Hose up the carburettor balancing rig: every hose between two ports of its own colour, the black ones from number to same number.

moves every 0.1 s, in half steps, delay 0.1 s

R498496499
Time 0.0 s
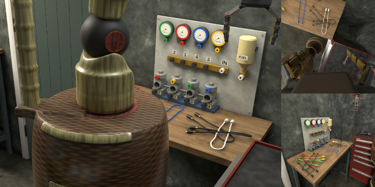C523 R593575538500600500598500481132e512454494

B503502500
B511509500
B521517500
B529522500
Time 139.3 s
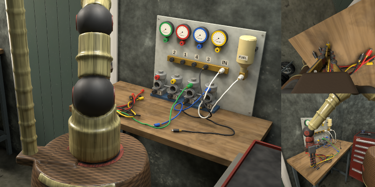C523 R462678654501600498583500556000e466540577

hold
R494496508499500498514
R485484520
R479484530500500500500
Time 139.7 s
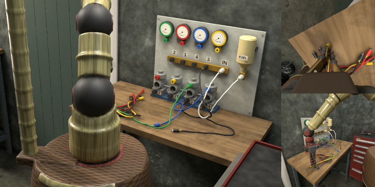C523 R462678654501600498583500556000e466540577

R483496523
R490510511
R498518501
R507514488
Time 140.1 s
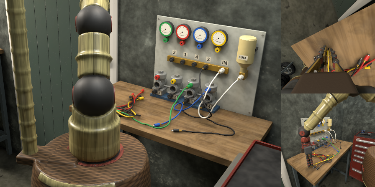C523 R458678660502600498583500556012e464542579

R511508481
R515500478
R517496477
R517496477
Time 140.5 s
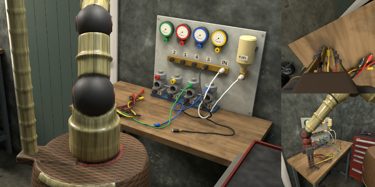C523 R459681657502600498583500556020e465542579

R515496480
R509496485
R504496493
hold
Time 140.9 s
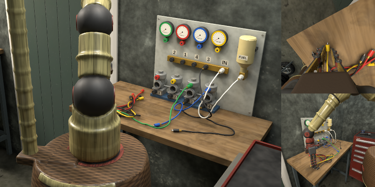C523 R462680654501600498583500556020e466540577

R501496498500500500480
R501496498
hold
hold
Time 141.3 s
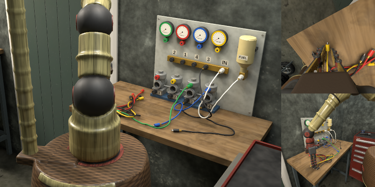C523 R462680654501600498583500556020e466540577

hold
hold
hold
hold
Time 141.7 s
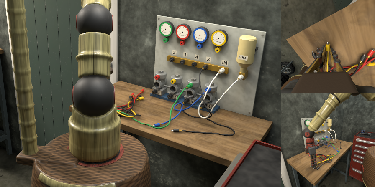C523 R462680654501600498583500556014e466540577

hold
hold
hold
hold
